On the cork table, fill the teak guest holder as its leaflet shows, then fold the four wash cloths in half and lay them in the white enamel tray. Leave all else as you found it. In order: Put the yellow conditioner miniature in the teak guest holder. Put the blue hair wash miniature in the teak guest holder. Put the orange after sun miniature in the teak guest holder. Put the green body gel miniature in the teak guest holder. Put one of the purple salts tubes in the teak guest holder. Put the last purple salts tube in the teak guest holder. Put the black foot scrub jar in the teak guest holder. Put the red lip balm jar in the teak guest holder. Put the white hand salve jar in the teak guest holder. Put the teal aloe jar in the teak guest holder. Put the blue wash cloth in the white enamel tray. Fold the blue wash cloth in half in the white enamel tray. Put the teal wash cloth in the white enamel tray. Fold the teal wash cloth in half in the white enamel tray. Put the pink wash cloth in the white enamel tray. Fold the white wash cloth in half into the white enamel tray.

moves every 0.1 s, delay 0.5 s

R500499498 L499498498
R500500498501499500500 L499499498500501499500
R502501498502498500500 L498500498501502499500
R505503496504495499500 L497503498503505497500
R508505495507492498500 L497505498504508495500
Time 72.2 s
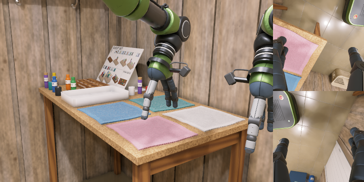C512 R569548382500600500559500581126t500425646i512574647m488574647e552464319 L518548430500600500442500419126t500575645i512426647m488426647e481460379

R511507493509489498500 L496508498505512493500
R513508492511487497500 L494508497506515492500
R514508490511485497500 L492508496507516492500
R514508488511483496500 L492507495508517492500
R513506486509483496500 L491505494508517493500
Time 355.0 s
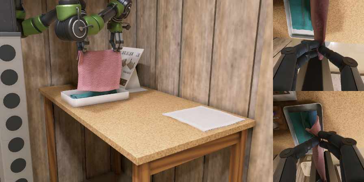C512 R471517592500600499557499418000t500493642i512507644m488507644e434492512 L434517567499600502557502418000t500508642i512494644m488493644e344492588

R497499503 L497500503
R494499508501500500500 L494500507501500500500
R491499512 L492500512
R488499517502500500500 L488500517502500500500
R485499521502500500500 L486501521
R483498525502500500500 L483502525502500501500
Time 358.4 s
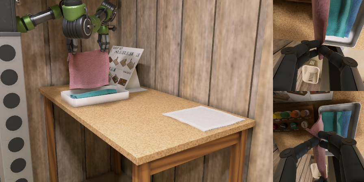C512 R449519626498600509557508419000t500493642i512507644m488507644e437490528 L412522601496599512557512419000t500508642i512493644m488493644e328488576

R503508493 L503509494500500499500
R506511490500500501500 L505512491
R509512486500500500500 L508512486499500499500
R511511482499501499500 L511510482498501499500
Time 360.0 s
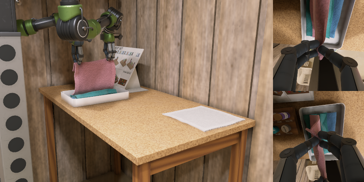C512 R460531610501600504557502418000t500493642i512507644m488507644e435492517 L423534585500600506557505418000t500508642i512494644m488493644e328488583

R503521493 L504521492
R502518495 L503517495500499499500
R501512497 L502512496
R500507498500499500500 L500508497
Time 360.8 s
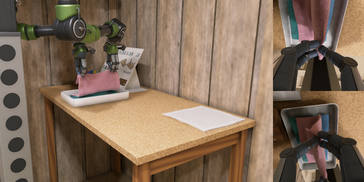C512 R465546603503600501557498418000t500493642i512507644m488507644e433492512 L428549578502600503557501418000t500508642i512494644m488493644e331489586

hold
hold
hold
hold
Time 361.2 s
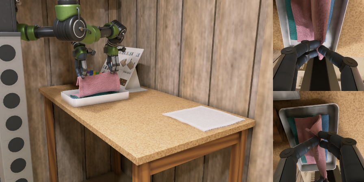C512 R465548603503600501558498418000t500493642i512507644m488507644e433492512 L429551577502600503557501418000t500508642i512494644m488493644e331489586

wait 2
L499500499
R499501499 L499501499
R499503499 L499503499
R499506498 L499507498
R500509498 L500510498
R500512498501500499500 L500513498
R499514500 L499515499501499500500
R497514502502499500500 L498516501502498501500
R495514505503497502500 L497515502503497502500
R494513507504497503500 L496513504503497503500
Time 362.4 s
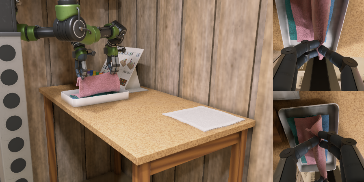C512 R465549603503600501557499418000t500493642i512507644m488507644e433492512 L428552577502600503557501418000t500508642i512494644m488493644e331489586

R493512509504497503500 L495511505504497503500
R493510511504497503500 L495508506504497503500
R492508512504496503500 L495507507504496503500
R491507512504496503500 L494505507503496503500
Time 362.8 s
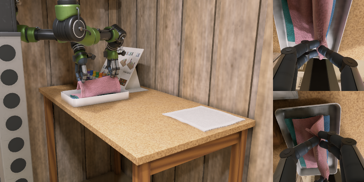C512 R465554603504600502558499418000t500493642i512507644m488507644e433492512 L428557577502600504558502419000t500508642i512494644m488493644e332489587

R491506512503496503500 L494504508503496503500
R492505510503497503500 L494503507502497503500
R493504509502498503500 L495502505502498502500
R495503506 L497502503502499502500
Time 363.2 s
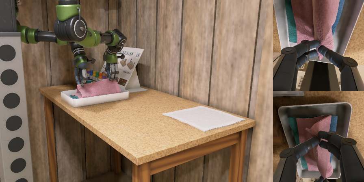C512 R463558606500600505560504420000t500493642i512507644m488507644e434492513 L427561579498600508561507421000t500508642i512494644m488493644e333490587

R496502503501499501500 L498501502
R498500501
hold
hold
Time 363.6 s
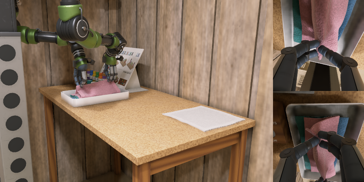C512 R460561611496599510564510424000t500493642i512507644m488507644e435492516 L425563582493599511564513425000t500508642i512494644m488493644e333490587

L499498500
R500499500500501501500 L499497500
R500499500499501501500 L498495502499501501500
R500499501499502502500 L497493503499502501500
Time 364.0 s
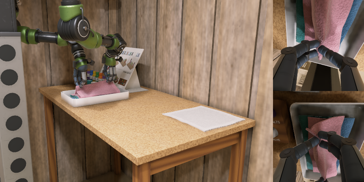C512 R458562613494599511565513425000t500493642i512507644m488507644e436492517 L424564583491599513565516425000t500508642i512494644m488493644e333490587

R499498501499504502500 L495492505499504502500
R499498500500505503500 L494492507500505503500
R499499500501506502500 L494494507501505503500
R500499499501505502500 L495496506501505502500
R500499499501504502500 L496498504501504502500
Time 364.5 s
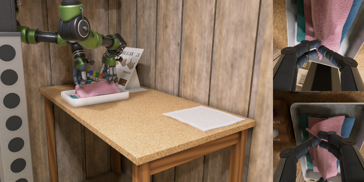C512 R458562613493599511564513425000t500493642i512507644m488507644e436491518 L424563584491599513564516425000t500508642i512494644m488493644e333490586

L497499503
L498499501501501501500
R499500500
hold
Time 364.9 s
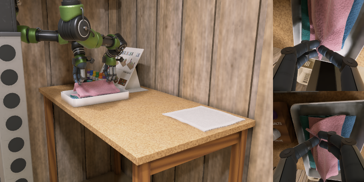C512 R458561613491599511560514421000t500493642i512507644m488507644e436491518 L422560586489599513560517422000t500508642i512494644m488493644e333490585

hold
hold
Rm500486494 Lt500483491m500514494
Rt500508495i500494497m500494497 Lt500491495i500506497m500506497
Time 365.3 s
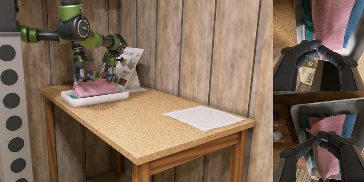C512 R458561613489599512557516419000t500493642i512507644m488507644e436492517 L421560588487598514557519420000t500508642i512493644m488493644e333490585

Rt500491501i500510501m500509501 Lt500509501i500490501m500490501
Rt500479503i500521502m500520502 Lt500521503i500479502m500479502
Rt500476504i500522503m500522503 Lt500523503i500477502m500477502
Rt500483503m500516502 Lt500516503i500484502m500484502
Rt500493501i500507501m500507501 Li500493501m500493501
